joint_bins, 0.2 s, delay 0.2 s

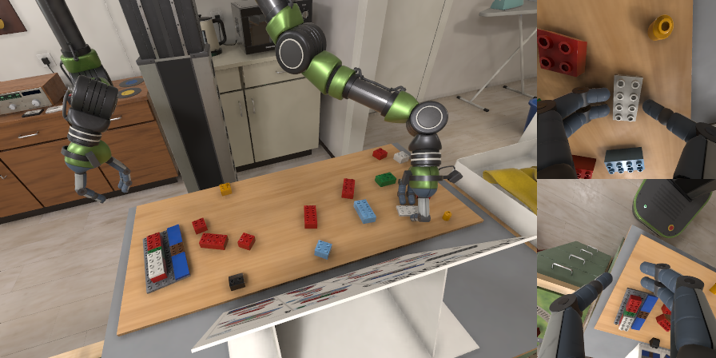R joints -26 -12 118 -39 -94 -110, 395 -144 123, 0 0 -100, -63 78 0, 37, tips 0 -28 146, 12 26 146, -12 27 147. L joints 47 31 44 40 -59 103, 520 607 10, 0 0 -100, 97 -22 0, 39, tips 0 28 130, 12 -28 130, -12 -28 131. Torso joints 771. Camera 941 230 547, -76 4 -64, 13 99 -9

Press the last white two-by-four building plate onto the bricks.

128 128 128 128 128 128 76 128 128 128 128 128 128 128 128 128 128 128 128 128 128 128 48 128 125 128 128 131 128 128 131 128 128
